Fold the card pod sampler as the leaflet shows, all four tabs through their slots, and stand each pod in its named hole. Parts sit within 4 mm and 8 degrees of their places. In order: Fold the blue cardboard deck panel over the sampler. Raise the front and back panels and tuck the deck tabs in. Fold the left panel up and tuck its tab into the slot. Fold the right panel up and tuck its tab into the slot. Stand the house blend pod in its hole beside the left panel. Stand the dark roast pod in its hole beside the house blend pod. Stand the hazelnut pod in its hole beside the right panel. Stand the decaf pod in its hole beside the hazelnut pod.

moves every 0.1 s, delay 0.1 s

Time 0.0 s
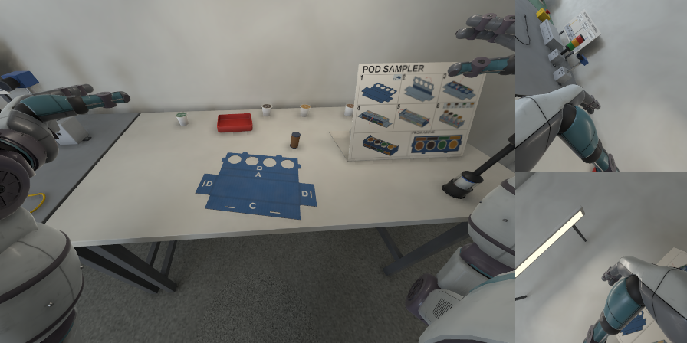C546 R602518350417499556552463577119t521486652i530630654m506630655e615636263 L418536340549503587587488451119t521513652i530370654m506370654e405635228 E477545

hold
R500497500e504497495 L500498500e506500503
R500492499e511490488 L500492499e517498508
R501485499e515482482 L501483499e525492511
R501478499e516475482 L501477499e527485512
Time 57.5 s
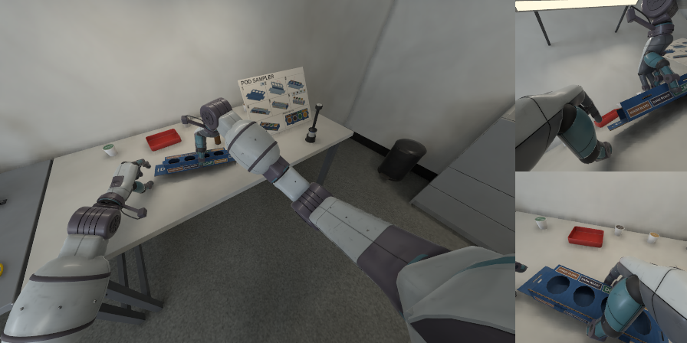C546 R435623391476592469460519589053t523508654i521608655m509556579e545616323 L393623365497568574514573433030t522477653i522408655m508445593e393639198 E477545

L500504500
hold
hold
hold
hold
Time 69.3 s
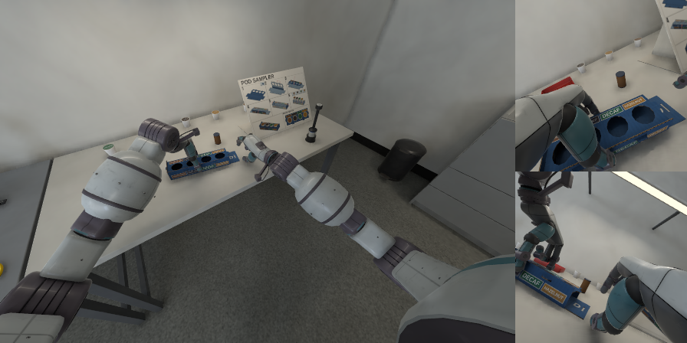C546 R481624402450568554463427558030t521523653i522593655m509554593e604634287 L434626390523597506538496407053t521493653i521393655m509446590e392611260 E477545

L497494499502500494500t502467497m500500496
L496492498503500493500m500500496
L497492498503500493500i504533496m500500496
L497495499502500495500
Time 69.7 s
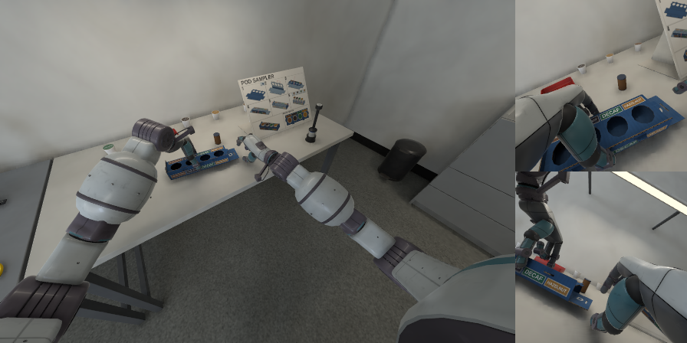C546 R481624402450568554463427558030t521523653i522593655m509554593e605634287 L433623390531595509537497407052t522492653i521393654m509446585e391612257 E477545

Lm500500496
hold
Lm500499497
R497500500
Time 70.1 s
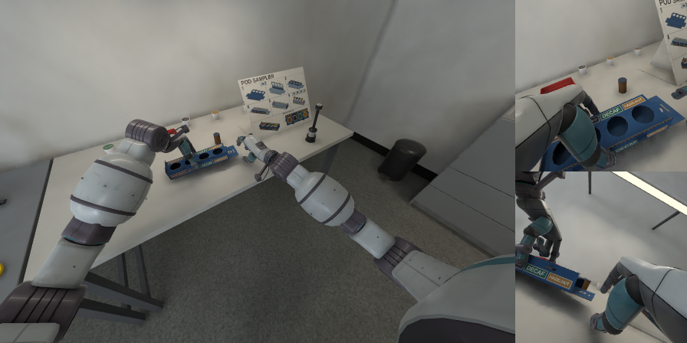C546 R481624402450568554463427558030t521523653i522593655m509554593e604634287 L433623389534594510537496407052t522492653i521393654m509446581e391613256 E477545

R483499498
R471498498499499499500t500502500i500498500
R475491501496496496500t500504500m500500499
R489484506493493493500t501509499i501493499m500500497
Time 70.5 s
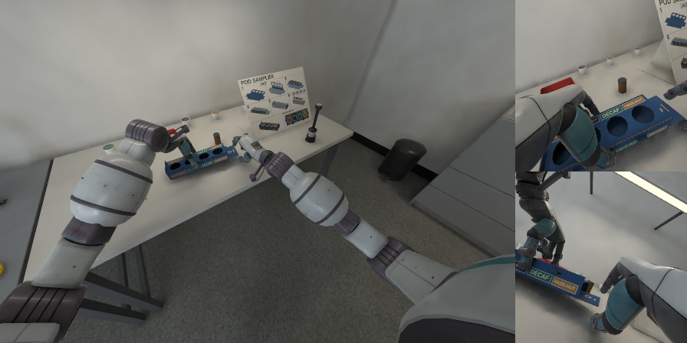C546 R473623402450569552462428558029t521524653i522592655m509554593e599633292 L433623389534594510537496407053t522492653i521393654m509445580e391613257 E477545

R496484506490491492500t500503500i500498500m499500500 L501502500500500502500
R495490503488490491500t500503499i500498500m500500501 L502504500499500503500
R492497501488489490500t500510498i501491499m500500499 L502507500498501504500
R491502500488489489500t501516496i502485497m500500496 L501507500498501505500
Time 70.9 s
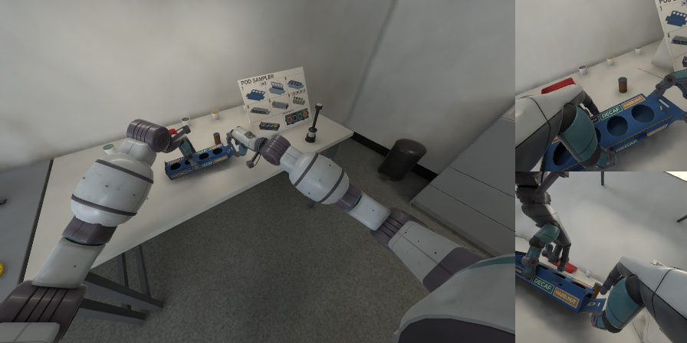C546 R470619403454581536446442561024t521528653i522589654m508554592e606614311 L433623390531595509537497407053t522492653i521393654m509445580e391612257 E477545

R492505499488489489500t502523494i503479494 L501507500498500505500
R494504499487489490500i502485495m500500496 L501506500499500504500
R496504500487489490500t502514497i502488497m500500496 L501505500499500503500
R497503500488489491500t503507499i501494499m500500496 L500503500499500502500
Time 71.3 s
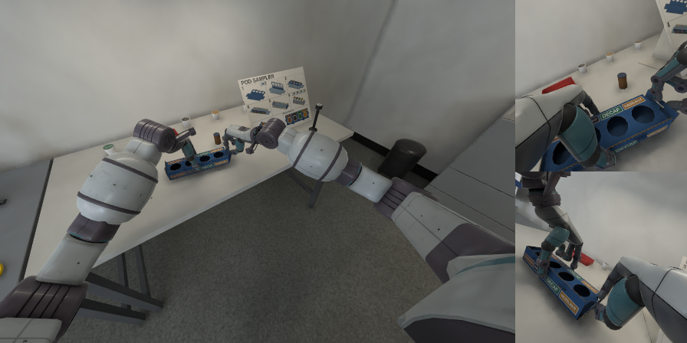C546 R468622401464592515429462559000t520545649i525572650m508554587e604600323 L433626389525597507537497407053t521492653i521393654m509445580e391612259 E477545

R498502499492493494500t503508498i501493499m500500496 L500502500
Rt503507498m500500496
Rt503504499i500497499
Rt503503500i500498500m500501497
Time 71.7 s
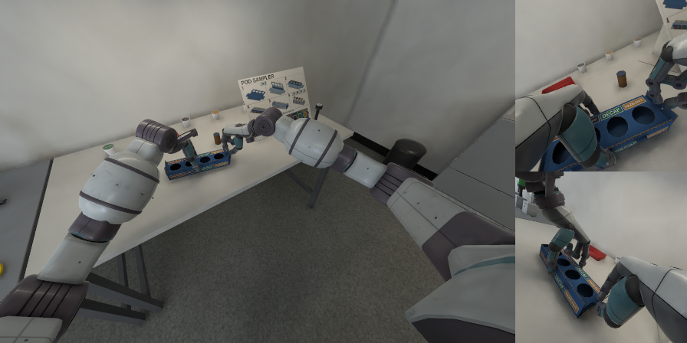C546 R467622401470595504422473556000t520548649i525569651m508554582e602597327 L433626389524597506537497407053t520492653i521393654m509445580e391611259 E477545

Rt502500501i499500501
R499500500t502496502i499504502m500500501
Rt502489503i498510503m500500505
R499501499t502484503i498515503m500500511
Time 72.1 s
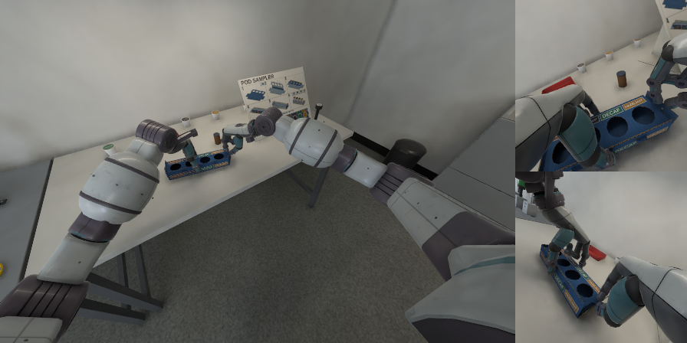C546 R467622401470595504422473556000t520546650i525571652m509555581e602597327 L433626389524597506537497407053t520492653i521393654m509445580e391611259 E477545

R499500498t501486503i498513502m500500510
R499499499t501489501i499507500
Rt501493501
Rt501496500m500500502
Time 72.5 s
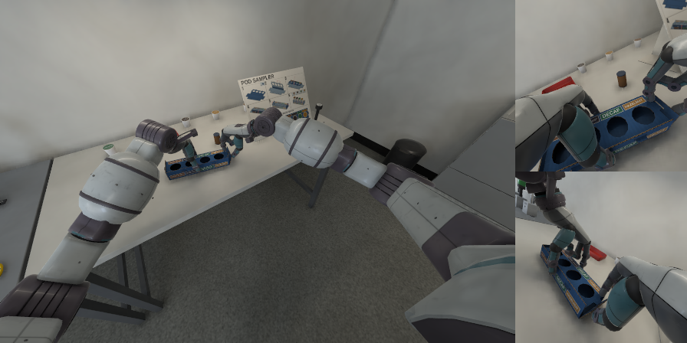C546 R467622400470595504422473556020t521530653i523585655m509554592e602597327 L433626389524597506537497407053t520492653i521393654m509445580e391611259 E477545

hold
Rt501500500m500500501
R499501500t501501500
R497503497500504500500t501502500e500500500
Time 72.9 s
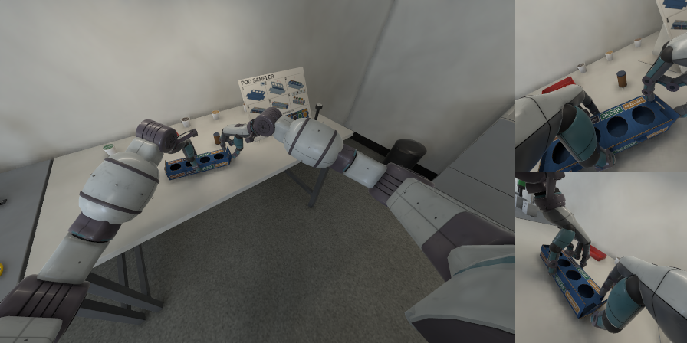C546 R467622400470595504422473556022t521527654i523585654m509554593e602597327 L433626389524597506537497407053t520492653i521393654m509445580e391611259 E477545

R495505495500507500500t500503500
R495509495t500503500
R496513497500502500500t500503500
R496510498
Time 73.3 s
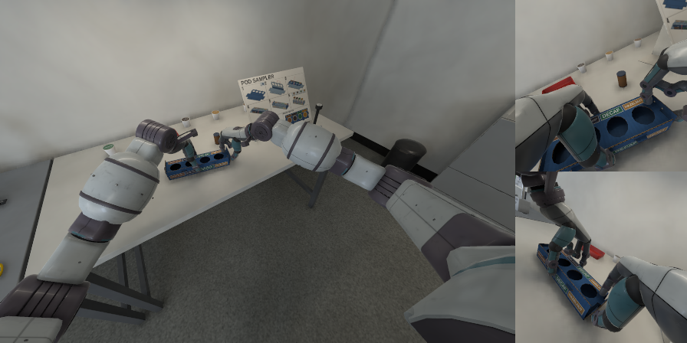C546 R465624399470595507426472561021t520529654i523585654m509554593e601599326 L433626389524597506537497407053t520492653i521393654m509445580e391611259 E477545

R495511498t502506499i500498500m500500499
R495510498499500499500t502511498i501493499m500500496
Rt503516497i502488498
Rm500500496
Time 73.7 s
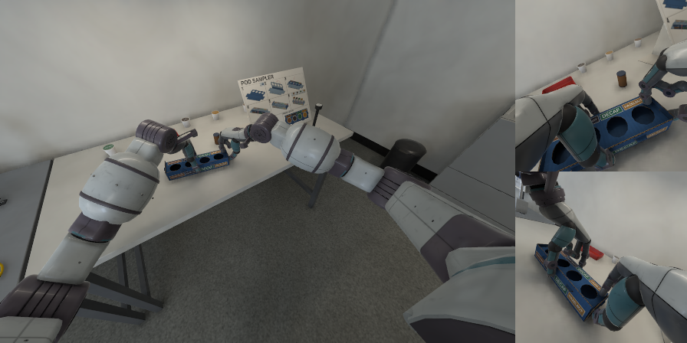C546 R464624399469595508427471562012t521536652i523584654m509554590e601599326 L433626389524597506537497407053t520492653i521393654m509445580e391612259 E477545

Rt501507498i501491498m500500496
Rt501500500i501493499m500500496
Rt501496501i500496500m500500496
R497504498t501495501i500498500m500500496
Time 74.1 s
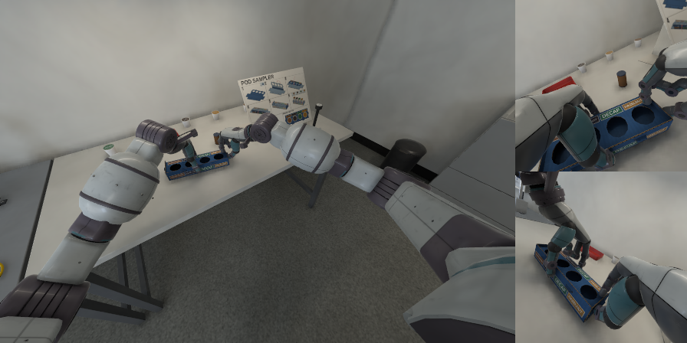C546 R464624399469595509427470561009t520539652i523583654m509555585e601600326 L433626389524597506537497407053t520492653i521393654m509445580e391612259 E477545

R496498499t501495501i500499500
R494497500t501496501m500500501 Lt505467496m500499499
R494498500i500501501m500500503
R496499499t502496501i499503501m500500506
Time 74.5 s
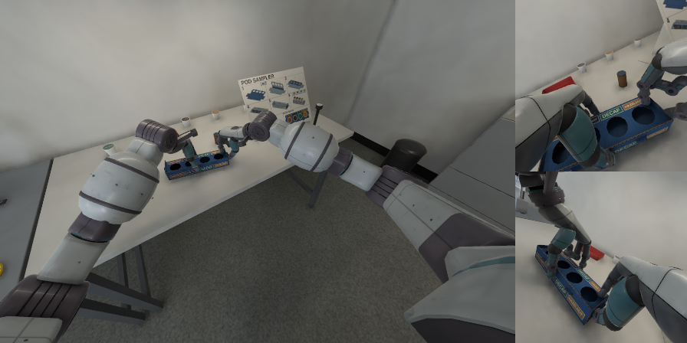C546 R463623399470595507426472562015t519533653i523582654m509554584e599599326 L433626389524597506537497407053t520492653i521393654m509444579e391611259 E477545

hold
Rt504498500
Rt505499500i500501500m500500503
Rt506499500 Lt504475499i502525498
R502499500t506496500i500504500m500500503 Lt501492500i500508500
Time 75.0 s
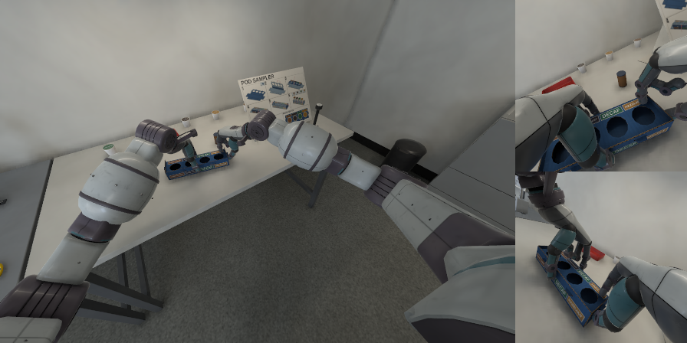C546 R463623399470595507426473561020t519530653i523585655m509554590e599599327 L433626389524597506537497407053t520492653i521393654m509444579e391611259 E477545

R505494500t506492500i499507500m500500503 Lt501500500i500499500
R505482500t505488500i499510500 Lt501500500
R504470501t502485500i499511500 Lt501500500i500499500
R506458499501502500500t498489500i500511500 L500500500t500501500
